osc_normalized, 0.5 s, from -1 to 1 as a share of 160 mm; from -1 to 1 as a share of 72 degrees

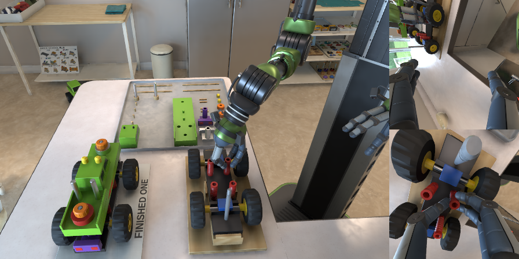R 554 -76 1016, -4 -1 -100, -100 9 4, 7, tips 0 -14 145, 12 11 146, -12 8 146. L 298 141 1100, 65 -24 -72, -68 25 -69, 126, tips 0 75 145, 12 -74 147, -12 -74 147. Base. Camera 965 287 1567, -49 -61 -63, -78 63 0

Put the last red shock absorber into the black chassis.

[-0.003, 0.001, 0.024, 0.000, 0.000, 0.000, 0.73, 0.000, -0.077, 0.016, 0.000, 0.074, 0.020, 0.000, 0.061, 0.013, 0.000, 0.000, 0.000, 0.000, 0.000, 0.000, -1.00, 0.000, 0.000, 0.000, 0.000, 0.000, 0.000, 0.000, 0.000, 0.000, 0.000, 0.000, 0.000]
